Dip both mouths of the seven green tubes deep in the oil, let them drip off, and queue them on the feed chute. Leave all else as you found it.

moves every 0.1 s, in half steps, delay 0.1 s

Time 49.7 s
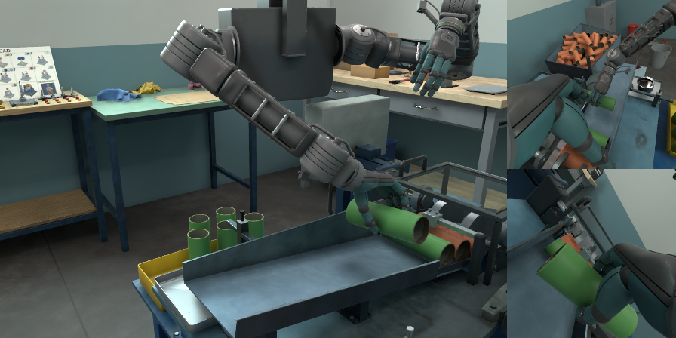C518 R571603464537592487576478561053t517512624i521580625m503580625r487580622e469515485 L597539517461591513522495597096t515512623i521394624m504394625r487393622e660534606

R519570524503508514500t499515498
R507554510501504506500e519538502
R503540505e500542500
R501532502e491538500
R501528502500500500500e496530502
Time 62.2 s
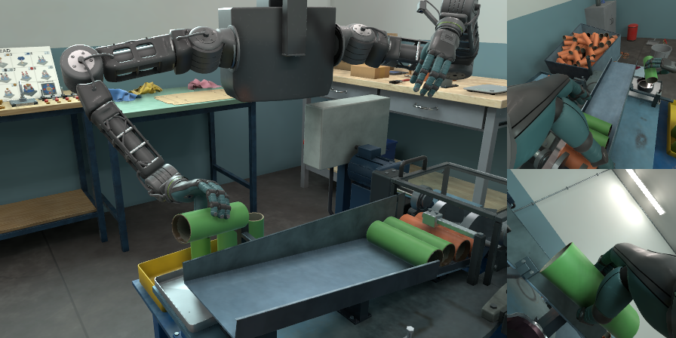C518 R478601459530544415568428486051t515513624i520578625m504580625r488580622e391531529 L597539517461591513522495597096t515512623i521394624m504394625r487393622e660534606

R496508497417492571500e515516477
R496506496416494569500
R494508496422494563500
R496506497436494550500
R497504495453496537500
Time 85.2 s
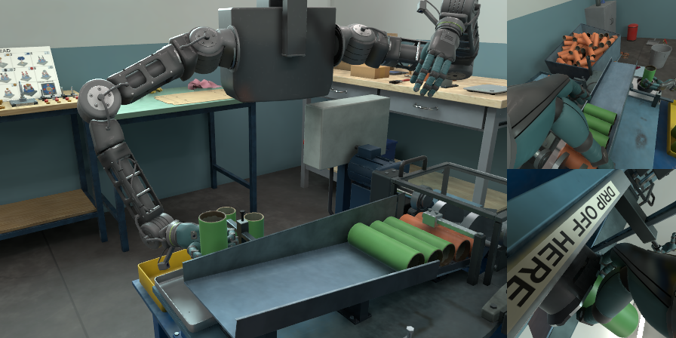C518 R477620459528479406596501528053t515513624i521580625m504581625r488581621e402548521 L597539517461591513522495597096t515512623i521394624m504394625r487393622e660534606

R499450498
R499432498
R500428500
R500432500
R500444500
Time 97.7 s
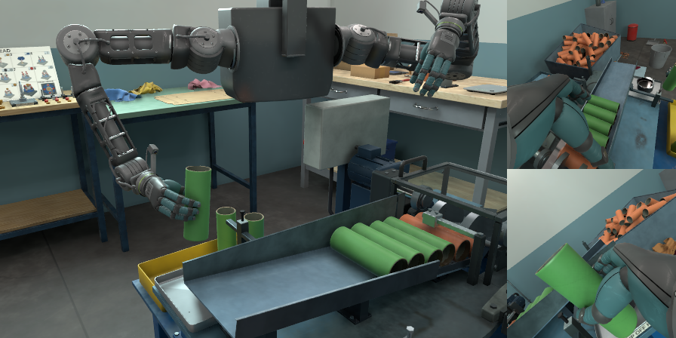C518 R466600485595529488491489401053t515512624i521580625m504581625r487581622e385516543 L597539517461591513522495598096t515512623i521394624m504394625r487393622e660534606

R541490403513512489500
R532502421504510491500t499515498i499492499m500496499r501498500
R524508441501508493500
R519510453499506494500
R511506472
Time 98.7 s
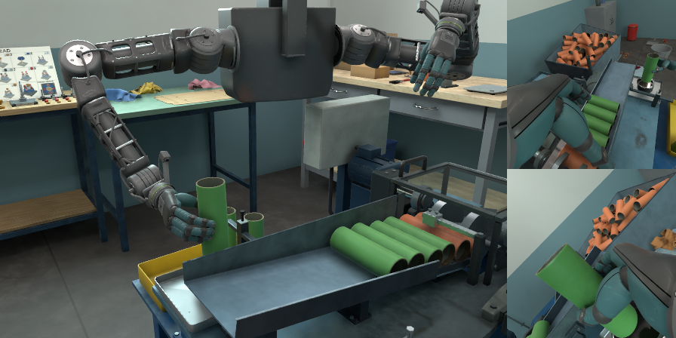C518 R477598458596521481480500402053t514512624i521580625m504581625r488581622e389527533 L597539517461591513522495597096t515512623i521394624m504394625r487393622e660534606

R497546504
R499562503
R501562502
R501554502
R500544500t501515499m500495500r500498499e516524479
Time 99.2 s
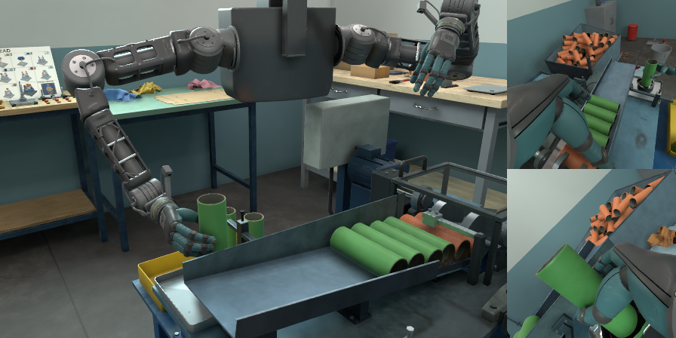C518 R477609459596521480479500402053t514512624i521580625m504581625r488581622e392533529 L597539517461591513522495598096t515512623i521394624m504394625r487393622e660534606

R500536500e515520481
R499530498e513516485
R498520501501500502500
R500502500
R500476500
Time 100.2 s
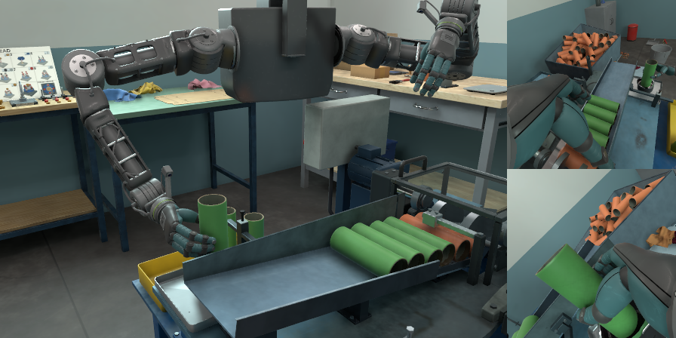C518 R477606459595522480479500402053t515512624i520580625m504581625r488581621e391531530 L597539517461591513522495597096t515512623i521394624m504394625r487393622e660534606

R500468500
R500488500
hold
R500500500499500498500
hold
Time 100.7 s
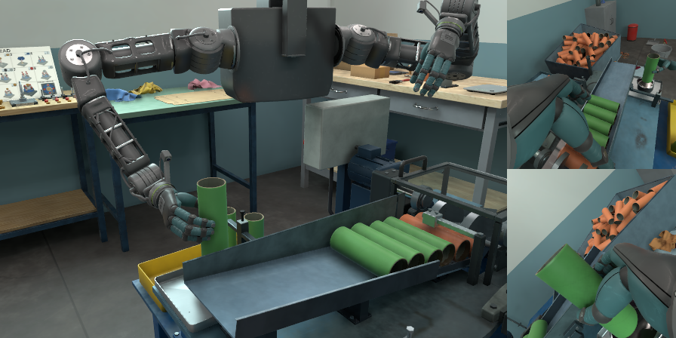C518 R477598459595522480480500402053t515512624i520580625m504581625r488581621e389526534 L597539517461591513522495598096t515512623i521394624m504394625r487393622e660534606

hold
hold
R502500499497500504500
R502498499484498517500
R503496501469496536500
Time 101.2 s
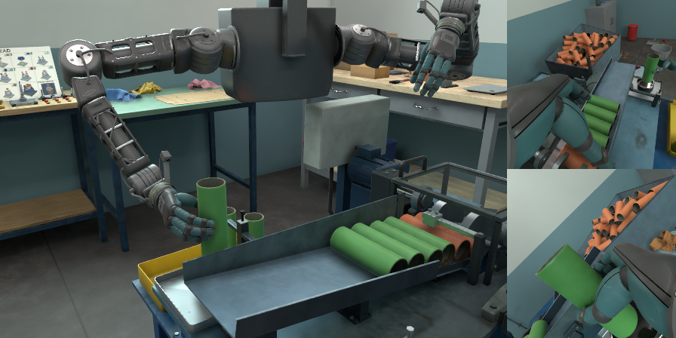C518 R477598459595523480480497402053t515512624i520580625m504581625r488581621e389526533 L597539517461591513522495597096t515512623i521394624m504394625r487393622e660534606

R504496503450496556500
R504498504435494571500
R505498506427494577500
R506498508423494579500
R508500507421492580500
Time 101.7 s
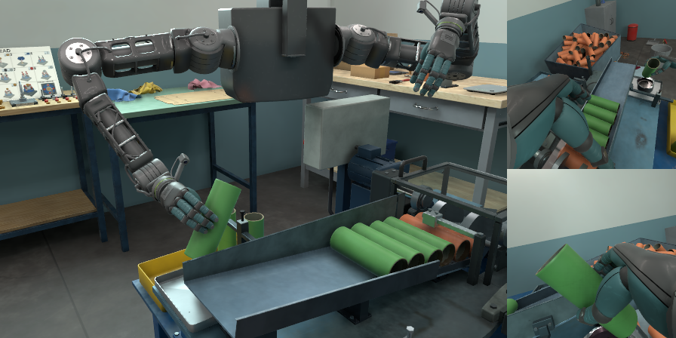C518 R477599459573556462502443418053t515512624i520580625m504581625r488581621e388525534 L597539517461591513522495597096t515512623i521394624m504394625r487393622e660534606

R508504507421492580500
R505506506420492578500t501515498i501492499m501496499r499498500
R505508506419492576500
R504508504417492575500
R503508505416492573500
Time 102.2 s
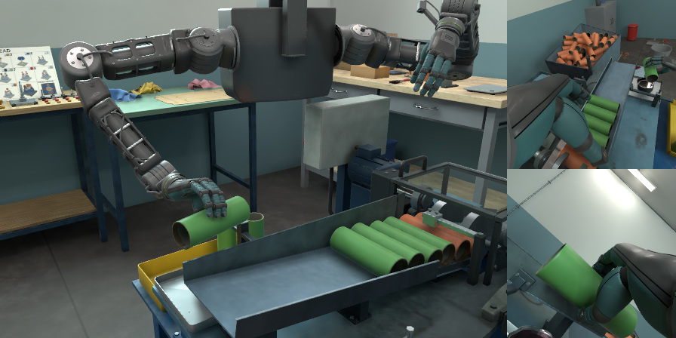C518 R477600459536552423556422474053t515512624i521580625m504581625r487581621e390529532 L597539517461591513522495597096t515512623i521394624m504394625r487393622e660534606

R502510504416494573500
R501510502417494571500
R500510500418492568500e514518479
R497510499420492564500
R498506496434494551500
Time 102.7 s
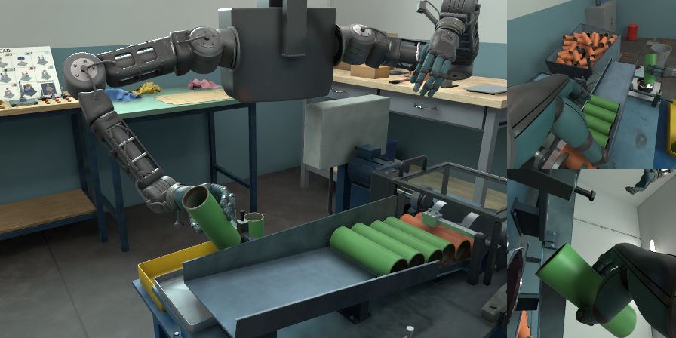C518 R477600459523501403593471522053t516512624i522580625m505581625r487581621e393534527 L597539517461591513522495597096t515512623i521394624m504394625r487393622e660534606

R497506499453496537500
R497502499476498519500
R499502498492500506500
hold
hold
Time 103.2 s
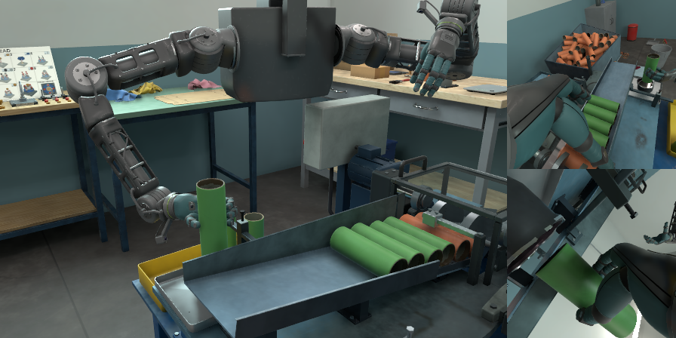C518 R477600459528478407596500529053t516512624i522580625m505581625r487581621e394536526 L597539517461591513522495597096t515512623i521394624m504394625r487393622e660534606

R499520503498500501500
R499544503
R501560502498500501500
R502560499
R500552500
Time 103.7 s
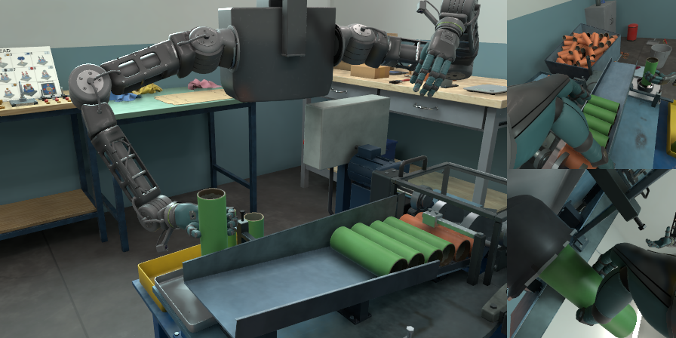C518 R477607459528477407596501528053t516512624i522580625m505581625r487581621e397541524 L597539517461591513522495598096t515512623i521394624m504394625r487393622e660534606

R498542501
R500536500
R500530500
R500518500
R500502500
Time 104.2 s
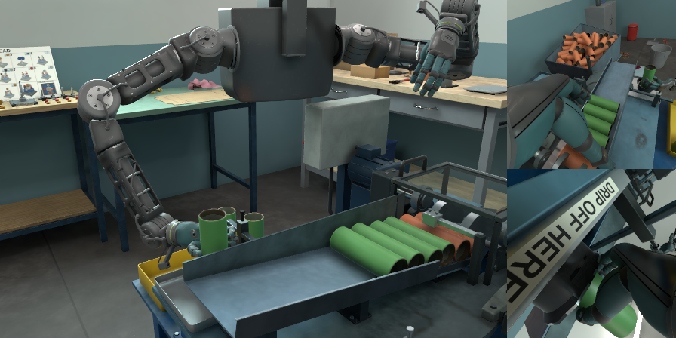C518 R477619459528477407596501528053t516512624i522580625m505581625r487581621e401549521 L597539517461591513522495597096t515512623i521394624m504394625r487393622e660534606

R500476500
R499452498
R499434498t499515498i499492499r501498500
R499426498
R500432500
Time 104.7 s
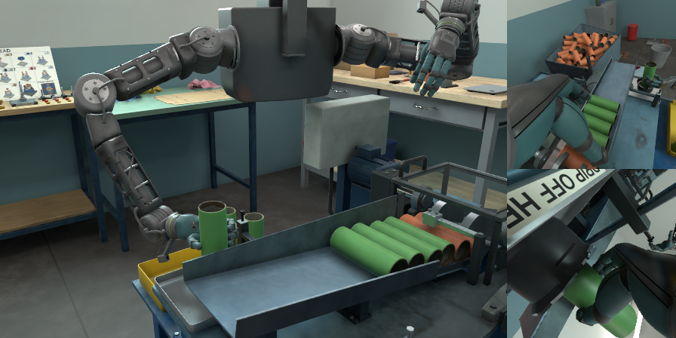C518 R477609459528477407596501528053t515512624i521580625m505581625r487581621e396541525 L597539517461591513522495597096t515512623i521394624m504394625r487393622e660534606

R500444500
R500468500
R500488500
hold
hold
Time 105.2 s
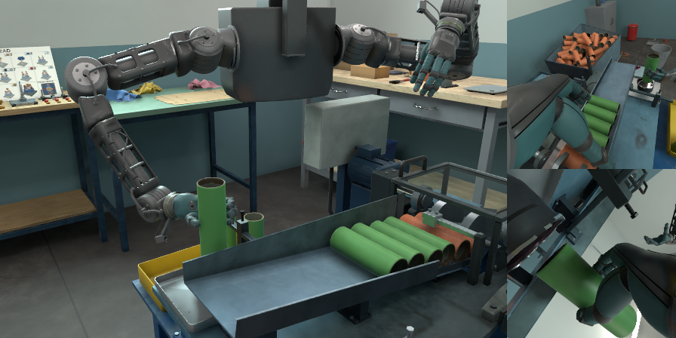C518 R477600459528477407596501528053t515512624i521580625m505581625r488581621e393536527 L597539517461591513522495598096t515512623i521394624m504394625r487393622e660534606

R500500500
hold
hold
hold
hold
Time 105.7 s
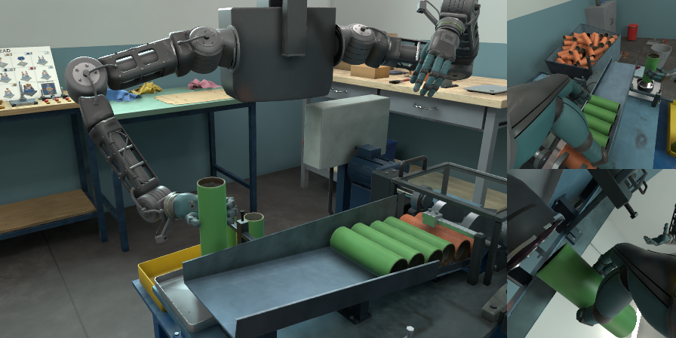C518 R477600459528477407596501528053t515512624i521580625m505581625r488581621e393536527 L597539517461591513522495598096t515512623i521394624m504394625r487393622e660534606

hold
hold
hold
hold
hold
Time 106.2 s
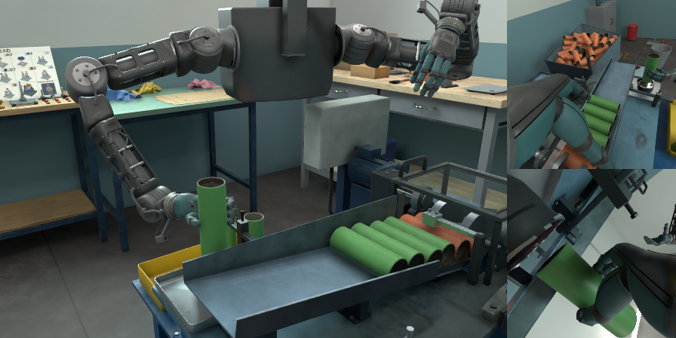C518 R477600459528477407596501528053t515512624i521580625m505581625r488581621e393536527 L597539517461591513522495597096t515512623i521394624m504394625r487393622e660534606

hold
hold
hold
hold
hold
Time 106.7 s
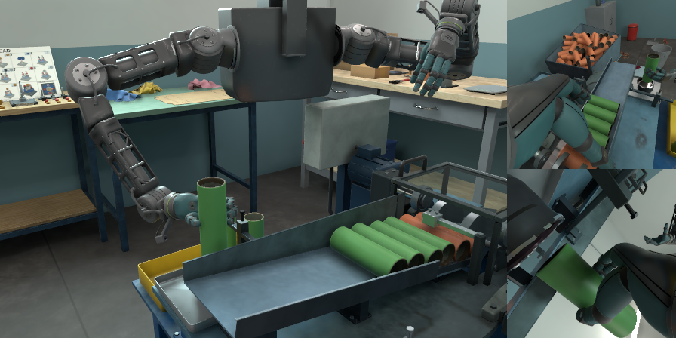C518 R477600459528477407596501528053t515512624i521580625m505581625r488581621e393536527 L597539517461591513522495597096t515512623i521394624m504394625r487393622e660534606

hold
hold
hold
R509486496510486497500
R519470488522470496500
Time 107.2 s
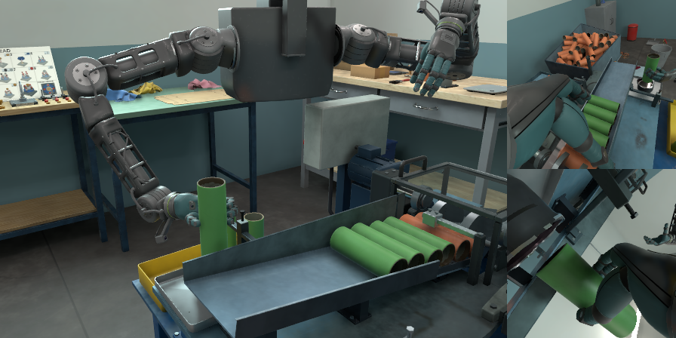C518 R477600459528477407596501528053t515512624i521580625m505581625r488581621e393536527 L597539517461591513522495597096t515512623i521394624m504394625r487393622e660534606

R527456482532456493500
R532454479537450493500
R538454477542448495500
R544456476544448498500
R551458472548448503500e527504455
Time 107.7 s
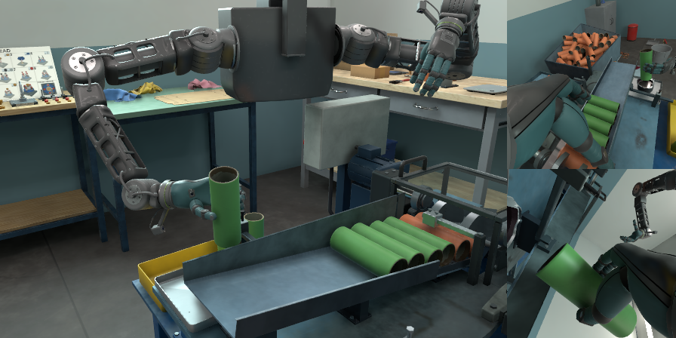C518 R485590455560499420579485559053t515512624i521580625m505581625r488581621e392531527 L597539517461591513522495597096t515512623i521394624m504394625r487393622e660534606

R562460467551446508500e542506437
R581468460555450517500e563504415
R601480456557456530500e585502402
R616496455553468547500e601488398
R624514458546480562500e618472401
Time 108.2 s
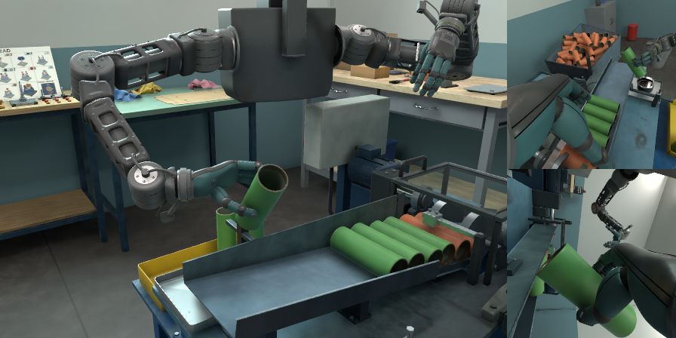C518 R508582447585540465551458575053t515512624i521580625m505581625r488581621e411531504 L597539517461591513522495597096t515512623i521394624m504394625r487393622e660534606

R624534472541494573500
R618548486537506578500
R595570506527518576500
R567584518518524567500
R537588520512520546500
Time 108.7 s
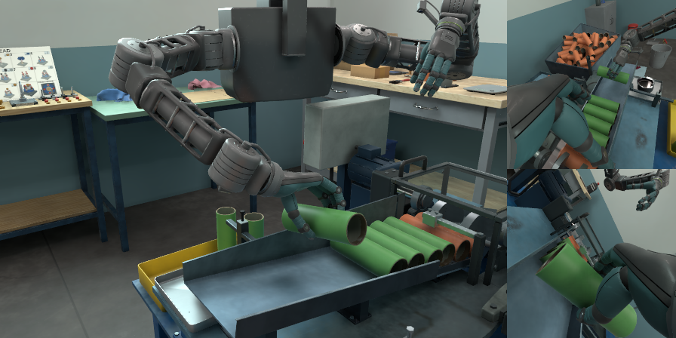C518 R535597444542590486574475562053t515512624i521580625m505581625r488581621e443520487 L597539517461591513522495597096t515512623i521394624m504394625r487393622e660534606

R518580513505512524500
R506564508502506513500
R504544504
R503534501e515514499
R500530500t501515498m499495499
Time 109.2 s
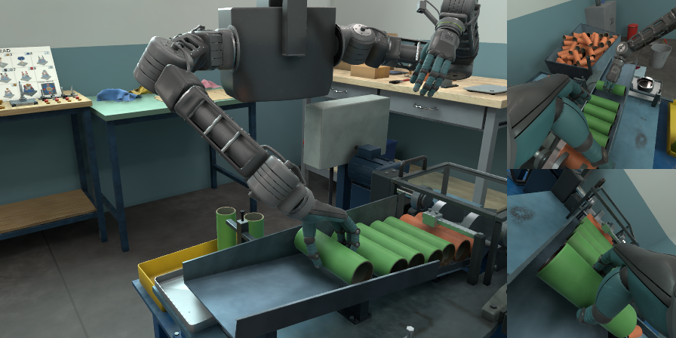C518 R539614447524596488582487555053t515512624i521580625m505581625r488581621e452524486 L597539517461591513522495597096t515512623i521394624m504394625r487393622e660534606

R500518500
hold
R498504501
hold
Rt501511500i500494500m500497500r500498500
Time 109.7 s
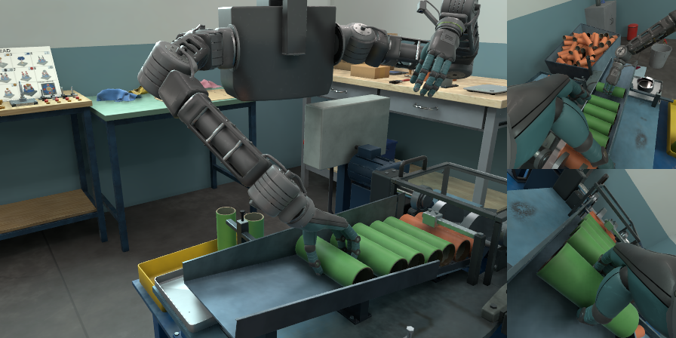C518 R539617447524596487582486555053t515513624i521580625m504581625r488581621e453525485 L597539517461591513522495597096t515512623i521394624m504394625r487393622e660534606

Rt500504500i500498500m500499500r500499500
R498502501t500499500i500501500m500501500r500501500
R497500499t500497500i500503500m500503500r500503500
R497492499t500495500i500505500m500505500r500505500
R497468504504502498500t500484500i500516500m500516500r500515500
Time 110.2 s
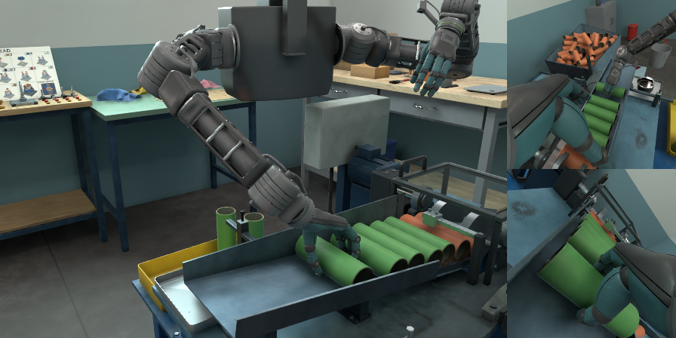C518 R539617447524596488582487555056t515511624i521582625m504583625r488583621e452525485 L597539517461591513522495598096t515512623i521394624m504394625r487393622e660534606

R494440510505502493500t500487500i500514500m500513500r500513500
R483418529514506479500i500509500m500508500r500509500
R470408551525508465500t500498500
R453420577540514451500
R444438593550518444500
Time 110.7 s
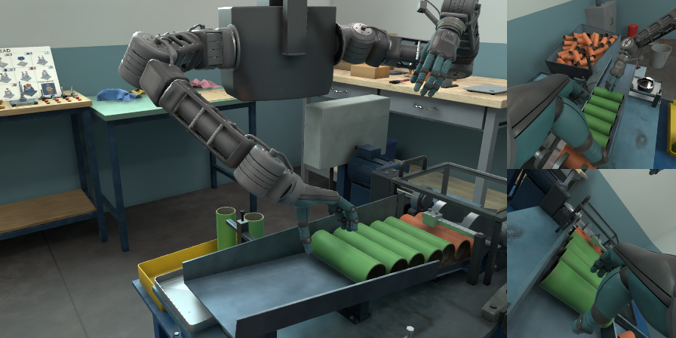C518 R536601453536593496581470550085t515497624i521597625m504596625r488597621e439520488 L597539517461591513522495598096t515512623i521394624m504394625r487393622e660534606

R433460603559520444500
R429474605564522450500
R423492605567522460500
R420504605568520471500
R416516600566516480500
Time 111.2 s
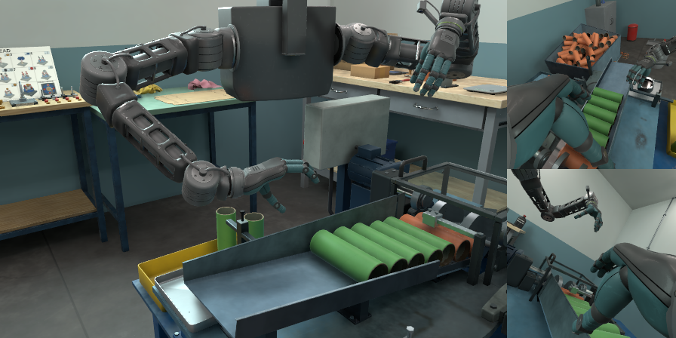C518 R520590479574563526563423508085t515497625i521597626m504596625r488597621e410532506 L597539517461591513522495598096t515512623i521394624m504394625r487393622e660534606

R412526597561512488500
R412536593555510493500
R413542590550508497500
R413550586545504500500
R414556583540504505500
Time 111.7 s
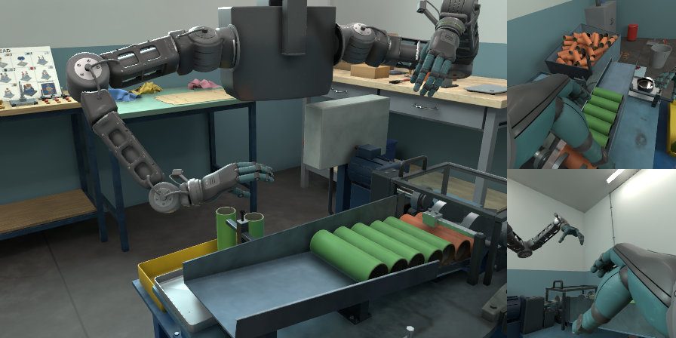C518 R495597506583535543553427456085t515497625i521597626m504596625r488597621e394533525 L597539517461591513522495597096t515512623i521394624m504394625r487393622e660534606

R417564580537504506500
R420570578536504509500
R427580577535504512500
R435586575536504513500
R444594571537506515500e511546499
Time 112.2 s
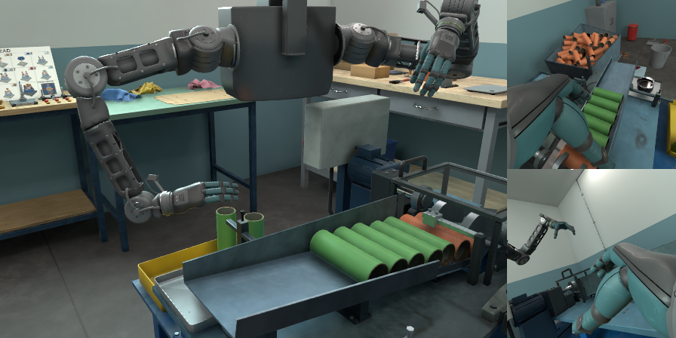C518 R475616527583525549555450433085t515497625i521597626m504596625r488597621e393537528 L597539517461591513522495598096t515512623i521394624m504394625r487393622e660534606

R453600568538508517500e516560501
R462606563538510519500
R472604556538510519500
R482588545531508518500
R490570534526508516500e514546515
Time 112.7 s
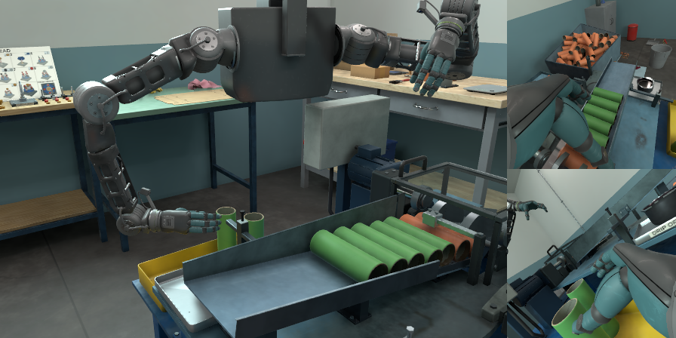C518 R464642543584520550553484417085t515497625i521597626m504596625r488597621e399554529 L597539517461591513522495597096t515512623i521394624m504394625r487393622e660534606

R495556525520506513500e511534517
R496544520516506510500
R500524509
R501510502
R499500498
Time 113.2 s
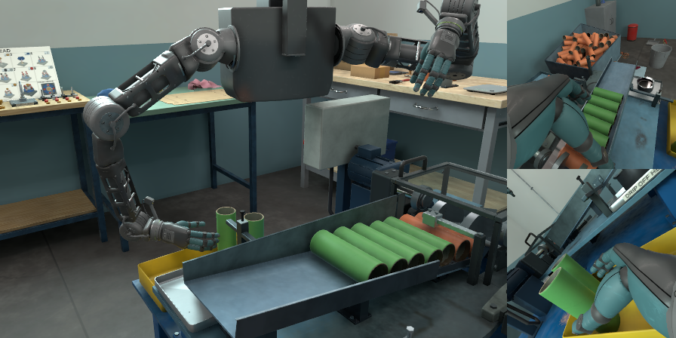C518 R463653548585520549549500413085t515497625i521597626m504596625r488597621e401560531 L597539517461591513522495597096t515512623i521394624m504394625r487393622e660534606

hold
hold
hold
R521512505t500504500i500496500m500495500r500495500
R540526513499500503500
